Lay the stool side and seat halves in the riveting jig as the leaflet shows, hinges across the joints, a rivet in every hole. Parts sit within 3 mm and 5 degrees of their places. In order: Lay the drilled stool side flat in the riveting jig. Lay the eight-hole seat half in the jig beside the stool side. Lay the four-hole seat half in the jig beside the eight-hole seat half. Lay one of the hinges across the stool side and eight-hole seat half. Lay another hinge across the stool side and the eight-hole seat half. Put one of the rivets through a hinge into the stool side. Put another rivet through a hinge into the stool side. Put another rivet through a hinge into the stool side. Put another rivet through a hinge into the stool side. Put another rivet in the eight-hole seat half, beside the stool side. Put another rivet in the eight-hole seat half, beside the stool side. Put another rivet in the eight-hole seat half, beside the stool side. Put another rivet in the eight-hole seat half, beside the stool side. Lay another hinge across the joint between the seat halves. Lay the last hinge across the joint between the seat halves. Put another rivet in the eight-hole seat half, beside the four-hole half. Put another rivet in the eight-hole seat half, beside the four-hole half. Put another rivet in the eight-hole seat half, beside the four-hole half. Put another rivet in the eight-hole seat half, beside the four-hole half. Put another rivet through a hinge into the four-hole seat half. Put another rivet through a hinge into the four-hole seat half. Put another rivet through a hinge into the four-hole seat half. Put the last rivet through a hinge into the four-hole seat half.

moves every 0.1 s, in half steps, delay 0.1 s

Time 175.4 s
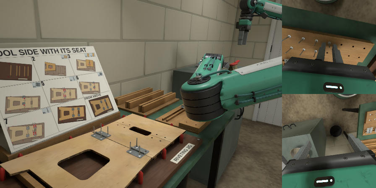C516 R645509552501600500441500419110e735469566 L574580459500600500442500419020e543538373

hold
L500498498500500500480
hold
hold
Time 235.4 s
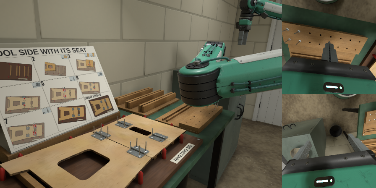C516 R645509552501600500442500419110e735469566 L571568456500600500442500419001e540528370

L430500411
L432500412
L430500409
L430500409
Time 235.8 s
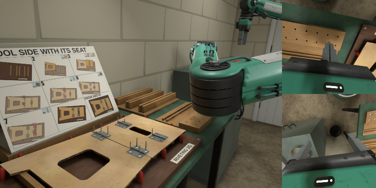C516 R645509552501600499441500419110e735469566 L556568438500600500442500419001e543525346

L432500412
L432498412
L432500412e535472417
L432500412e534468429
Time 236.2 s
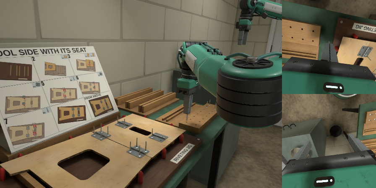C516 R645509552501600500441500419110e735469566 L541568419500600500442500419001e550520327

L431498414
L431498414
L433498416
L439500420
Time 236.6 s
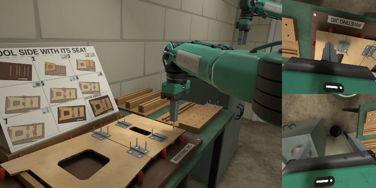C516 R645509551501600500441500419110e735469566 L527569401500600500442500419001e558515314

L452500435
L464498453
L480498474
hold
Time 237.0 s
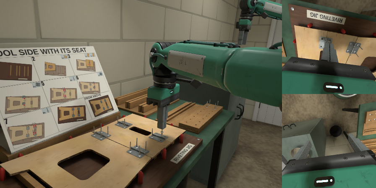C516 R645509551501600500441500419110e735469566 L518569391500600500442500419001e562514309

hold
hold
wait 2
L502498502
L502498504
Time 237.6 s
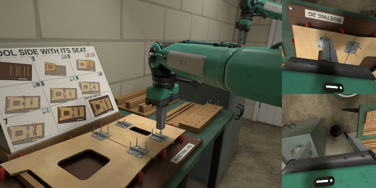C516 R645509551501600500441500419110e735469566 L518569391500600500442500419001e562514309

hold
hold
hold
L504506498500500500509
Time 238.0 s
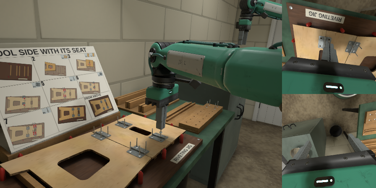C516 R645509551501600500441500419110e735469566 L518569391500600500442500419001e562514309

L504514498
L504516498500500500509
L502514500500500500509
L502512500500500500509
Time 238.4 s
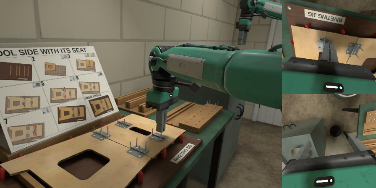C516 R645509551501600500441500419110e735469566 L519572391500600500442500419002e562514309

L502512500500500500509
L502512498500500500509
L502512498
L502506498500500500509
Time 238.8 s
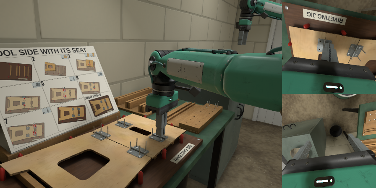C516 R645509551501600500441500419110e735469566 L519575391500600500442500419002e562515309

L502502500
hold
hold
L502498498500500500514
hold
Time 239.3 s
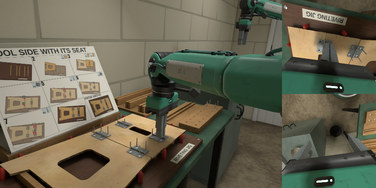C516 R645509551501600500441500419110e735469566 L519575391500600500442500419016e562515309

hold
hold
L502478500
L506458505500500502504
L521458532
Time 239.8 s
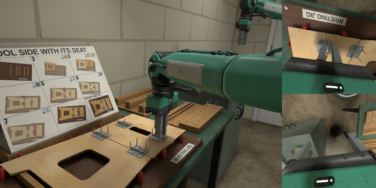C516 R645509551501600500441500419110e735469566 L519573391500600500442500419020e562514309

L541470560
L555486581e464512549
L559494588
L560500590
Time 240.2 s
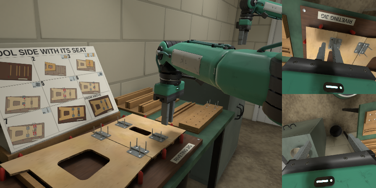C516 R645509552501600500441500419110e735469566 L527568404500600500442499419020e555517318

L562502588
L562502588
L560502588
L560502590e464520587
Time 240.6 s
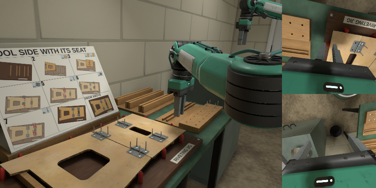C516 R645509552501600500441500419110e735469566 L540568423500600499442499419020e548522333

L560500588e468516592
L562500588e472516594
L562502588
L560502588
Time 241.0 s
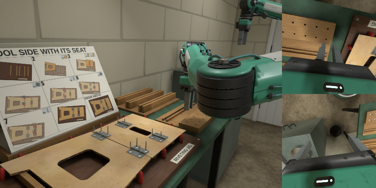C516 R645509552501600500441500419110e735469566 L552569442500600499442499419020e542526353

L560502588
L560502588
L560502588
L559500588
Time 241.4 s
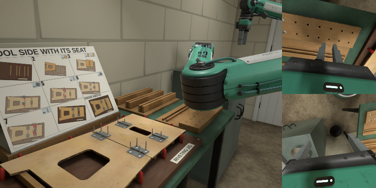C516 R645509552501600500441500419110e735469566 L565570461500600499442499419020e540530376

L560502588e511506607
L561502586e515504602
L557502581e518504592
L548512569
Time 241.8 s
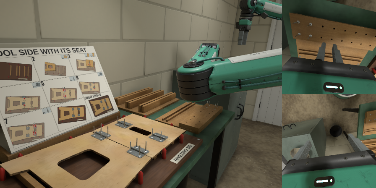C516 R645509552501600500441500419110e735469566 L577571479500600499442499419020e543531397

L536524551
L521534530
L509536511
L502532500
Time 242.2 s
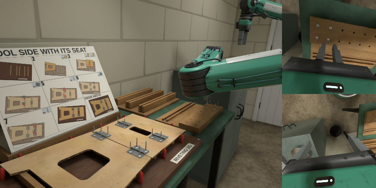C516 R645509552501600500441500419110e735469566 L584576489500600499442499419020e547534405

L502522498
L500510498
hold
hold
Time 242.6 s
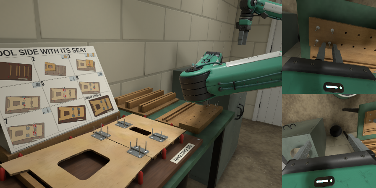C516 R645509552501600500441500419110e735469566 L584580489500600500442499419020e547536405

hold
hold
hold
L501498494
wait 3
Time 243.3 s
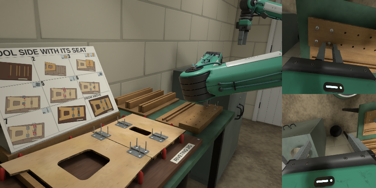C516 R645509552501600500441500419110e735469566 L584580489500600500442500419020e547536405

L498498498500500500480
hold
L500498498
hold
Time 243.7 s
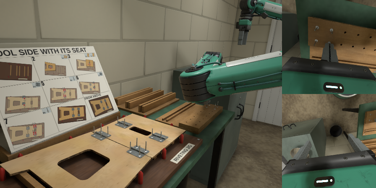C516 R645509552501600500441500419110e735469566 L584580489500600500442499419001e547536405

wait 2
L500490498
L500482498
L500470496
L497460494
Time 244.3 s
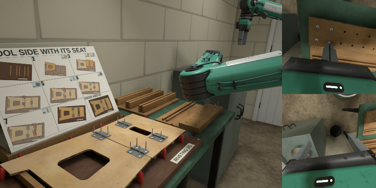C516 R645509552501600500441500419110e735469566 L584577489500600500442499419001e547535405

L472452477
L443454459
L423466445
L413482440e477480420
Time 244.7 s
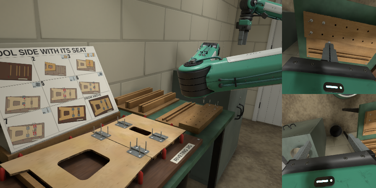C516 R645509552501600499442500419110e735469566 L574568482499600500442500419001e543530396

L409494436e481484416
L409498436e487488419
L409498438e491490421
L409498438
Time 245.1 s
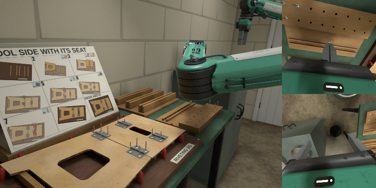C516 R645509552501600500441500419110e735469566 L554568469500600500442500419001e540527379

L409500436
L409500436
L409500438
L409498438
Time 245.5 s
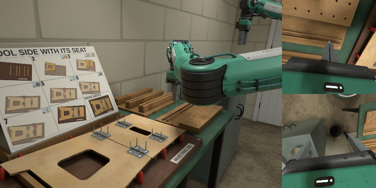C516 R645509552501600500441500419110e735469566 L535568457500600500442500419001e540525365

L409500436
L409500436e504484456
L411500438
L409498438
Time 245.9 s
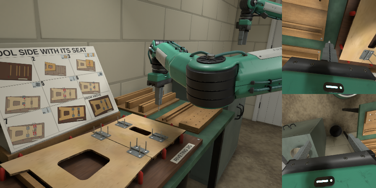C516 R645509552501600500441500419110e735469566 L516568444500600500442500419001e541522354

L411498438
L409498438
L413498440
L421498445
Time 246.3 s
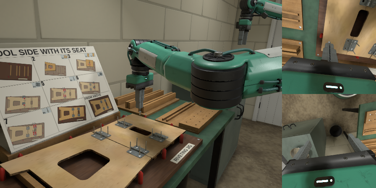C516 R645509552501600500441500419110e735469566 L497569431500600500442500419001e542521350

L436498454e498488500
L453498466
L476498482
L493498493
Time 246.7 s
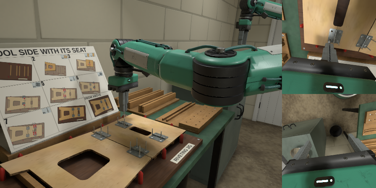C516 R645509551501600500441500419110e735469566 L486569424500600500442500419001e541519349

hold
hold
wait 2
L504498500
L504498502
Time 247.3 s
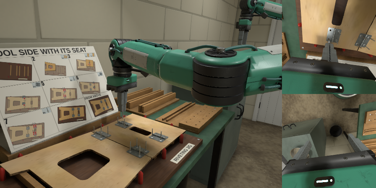C516 R645509552501600500441500419110e735469566 L486568424500600500442499419001e541519349

hold
hold
hold
L502508498502500500509
L502516496
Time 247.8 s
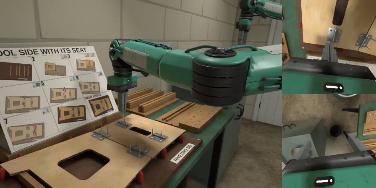C516 R645509552501600500441500419110e735469566 L486569424500600500442499419001e542520349

L502518496500500500509
L502512498500500500509
L502510500500500500509
L502510500500500500509
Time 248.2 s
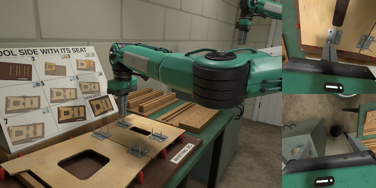C516 R645509552501600500441500419110e735469566 L486572424500600500442500419002e542521349

L502512498500500500509
L502512498
L500508498500500500509
hold
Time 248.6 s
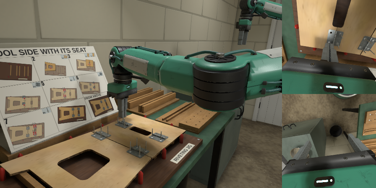C516 R645509552501600500441500419110e735469566 L486575424500600500442500419002e542522349

hold
hold
L502498498500500500514
hold
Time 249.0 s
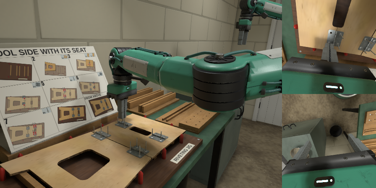C516 R645509552501600500441500419110e735469566 L486575424500600500442500419016e542522349

hold
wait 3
L502478500
L508458503500500500504
L536456519
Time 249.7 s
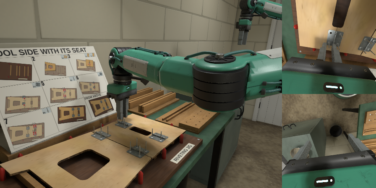C516 R645509552501600500441500419110e735469566 L486573424500600500442500419016e542521349

L569470536
L590484548
L596496553e499504506
L598502555e497504516
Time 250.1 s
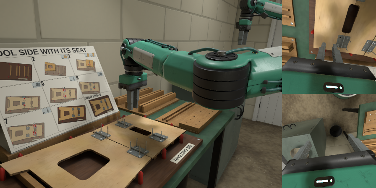C516 R645509552501600500441500419110e735469566 L500567432500600500442500419020e542521349

L598502555
L600502553
L598502553
L598502553
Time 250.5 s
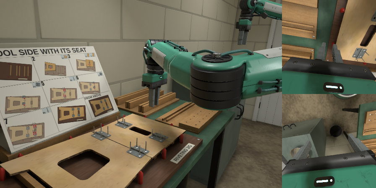C516 R645509552501600500441500419110e735469566 L521568443500600500442500419020e541523354

L598502553
L600502553e494508550
L600502555
L598502555
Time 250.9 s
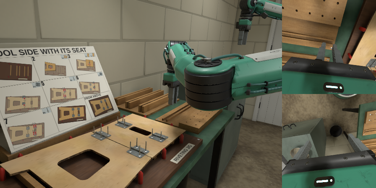C516 R645509552501600500441500419110e735469566 L541569454500600500442500419020e540526364

L598502553
L598502553
L598502553
L596502553
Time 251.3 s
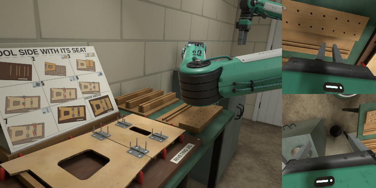C516 R645509552501600500441500419110e735469566 L561570466500600500442500419020e540529379

L598502553
L598502553e514510586
L592504548e515490584
L577512541e512480569
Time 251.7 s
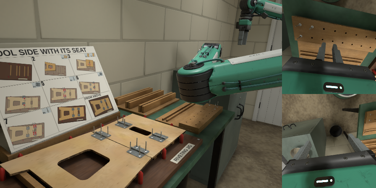C516 R645509552501600500441500419110e735469566 L581571477500600500442500419020e543531397

L557522531e512492551
L535534515
L516538505
L504530500
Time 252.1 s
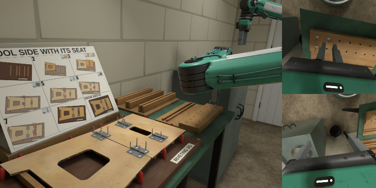C516 R645510552501600499441500419110e735469566 L592576483500600499442500419020e545531404

L500522498
L500510496
hold
L500498498
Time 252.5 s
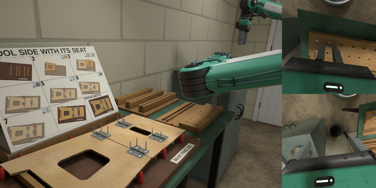C516 R645509552501600500441500419110e735469566 L592580483500600500442500419020e546533403

hold
hold
hold
L500498496
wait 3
L500498498500500500480
hold
hold
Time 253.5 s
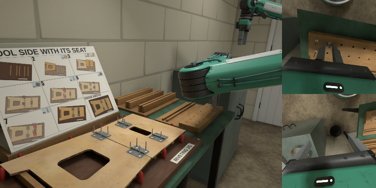C516 R645509552501600500441500419110e735469566 L592580483500600500442500419010e546533403

hold
L500500496
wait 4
L500492498
L500482498
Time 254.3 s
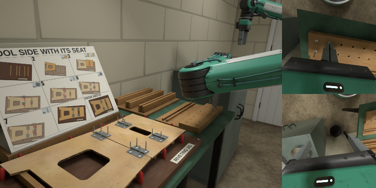C516 R645509552501600500441500419110e735469566 L592580483500600500442500419001e546533403

L500468498
L497460494
L472454479
L443454461
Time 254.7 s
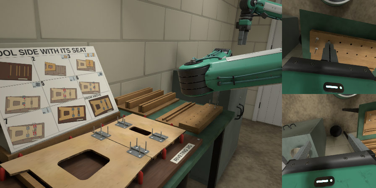C516 R645509552501600499441500419110e735469566 L591574483500600500442500419001e544529402

L421466445
L411482438
L407494438e484484408
L407498438e488480409
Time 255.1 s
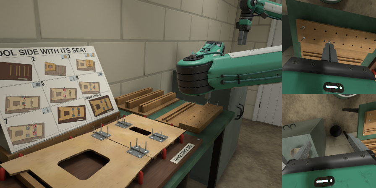C516 R645509552501600500442500419110e735469566 L574568472500600500442500419001e540525384

L407498438e494486413
L409498438e499494420
L407500438e503494424
L407500438e505490426
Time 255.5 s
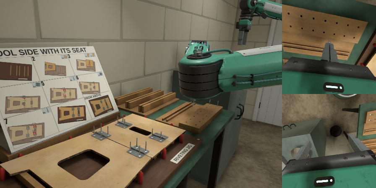C516 R645509552501600499441500419110e735469566 L555568459501600500442500419001e539523366

L409500438e506486432
L407498438
L407498438
L409498440
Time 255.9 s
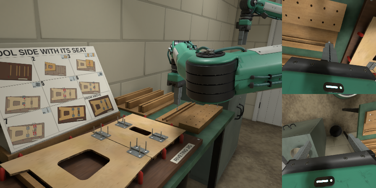C516 R645509552501600500441500419110e735469566 L535568446501600500442500419001e541520352

L409500438
L409500438
L409500438
L409498440e506488476
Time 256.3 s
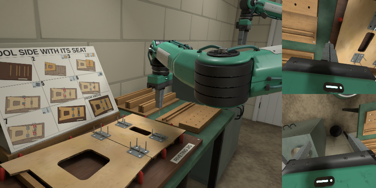C516 R645509552501600500441500419110e735469566 L515568434501600500442500419001e543519344

L413498442
L418498447
L436500456
L451498466
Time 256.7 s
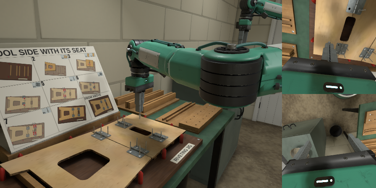C516 R645509552501600500441500419110e735469566 L497569422501600500442500419001e544518341

L474498482
L493496493
hold
hold
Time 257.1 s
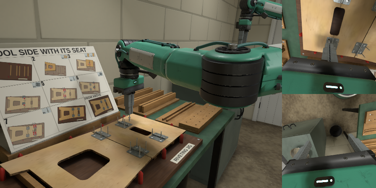C516 R645509552501600500441500419110e735469566 L492569419501600500442500419001e544517341

hold
hold
L502498500
hold
hold
L502498500
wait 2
L502508498502500500509
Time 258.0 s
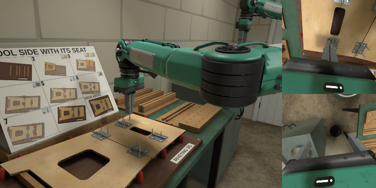C516 R645509552501600500441500419110e735469566 L493569419500600500442500419001e544517341

L502516498
L502516498500500500509
L502514498500500500509
L502512498500500502509
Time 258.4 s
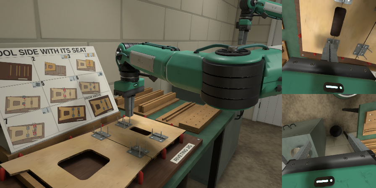C516 R645509552501600500441500419110e735469566 L493572419500600500442501419002e544519341

L502512498500500502509
L502510500500500500509
L502512500
L502508500500500500509
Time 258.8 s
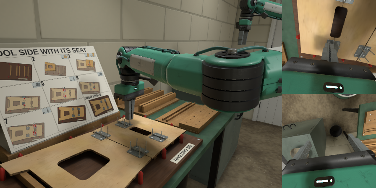C516 R645509552501600500441500419110e735469566 L493575419500600500442500419002e544520341

L502502498
hold
hold
L502498500500500500514
hold
